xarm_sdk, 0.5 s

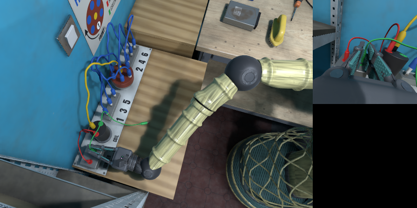R 1073 121 90, 99 -15 1, -15 -99 -1, 11. Camera 827 219 953, 4 -36 -93, -99 -15 2
arm.set_servo_cartesian([1073.3, 121.2, 89.9, -42.8, -89.3, -145.6])
arm.set_gripper_position(80)

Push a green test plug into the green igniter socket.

arm.set_servo_cartesian([1073.5, 121.1, 83.0, -60.3, -89.6, -128.2])
arm.set_gripper_position(0)
